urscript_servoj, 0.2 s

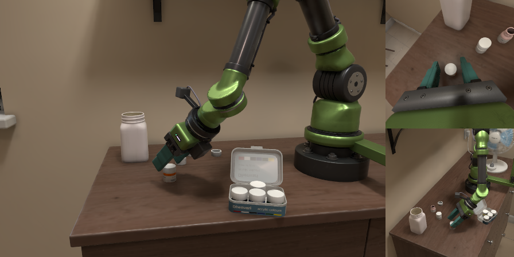R joints -17 29 5 127 -98 52 -49, 406 8 51, 47 -53 -71, -75 -66 0, 50. Camera 440 624 278, -14 -96 -24, -99 15 -1
servoj([-0.3030, 0.4998, 0.0929, 2.2101, -1.7102, 0.9026, -0.8615])
rq_move(119)

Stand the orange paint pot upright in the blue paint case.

rq_move(189)
